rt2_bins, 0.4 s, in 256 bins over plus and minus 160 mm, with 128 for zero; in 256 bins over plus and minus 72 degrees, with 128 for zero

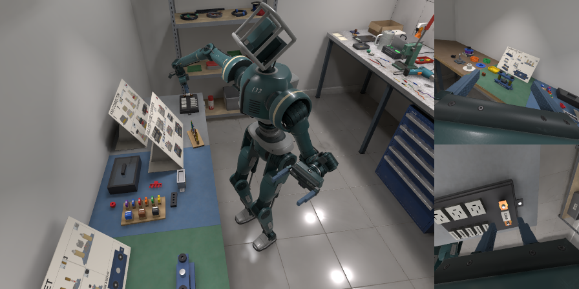R 159 -753 90, -22 6 -97, -35 -94 2, 45. L 273 481 311, 99 11 -7, 11 -99 5, 110. Base. Camera 734 897 1029, -33 -68 -65, -88 46 -4

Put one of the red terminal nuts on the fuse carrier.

0 132 145 189 100 113 141 149 128 128 128 128 128 128 0 128 128 128
